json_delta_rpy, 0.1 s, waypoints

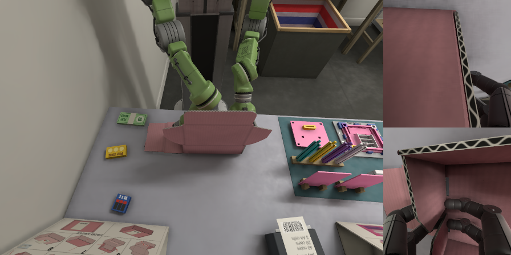R 482 -111 4, 0 -29 -96, 6 96 -29, 0, tips 18 -12 131, 18 4 129, -18 6 129, -18 -9 132. L 514 106 29, 63 0 -77, 3 100 2, 36, tips 18 18 131, 18 -34 132, -18 -24 131, -18 12 131. Base. Camera 864 -86 661, -55 1 -84, 3 100 -1

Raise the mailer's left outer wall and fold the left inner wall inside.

{"right": {"position": {"x": -4.1, "y": -3.5, "z": -12.4}, "rotation": {"roll": -1.7, "pitch": 0.9, "yaw": 0.2}, "thumb": {"thumb_x": 0.0, "thumb_y": 10.0, "thumb_z": -6.1}, "index": {"index_x": 0.0, "index_y": -12.3, "index_z": -7.9}, "middle": {"middle_x": 0.0, "middle_y": -13.4, "middle_z": -7.9}, "ring": {"ring_x": 0.0, "ring_y": 17.5, "ring_z": -10.8}}, "left": {"position": {"x": 1.2, "y": -0.2, "z": -1.5}, "rotation": {"roll": -0.6, "pitch": 0.2, "yaw": -0.4}, "grip": 0.26, "thumb": {"thumb_x": 0.0, "thumb_y": -1.5, "thumb_z": 0.0}, "index": {"index_x": 0.0, "index_y": 0.9, "index_z": 0.0}, "middle": {"middle_x": 0.0, "middle_y": 1.3, "middle_z": -0.4}, "ring": {"ring_x": 0.0, "ring_y": 2.2, "ring_z": -0.2}}, "base": {"forward": 0.1, "left": -0.1, "turn_left": 0.0}}
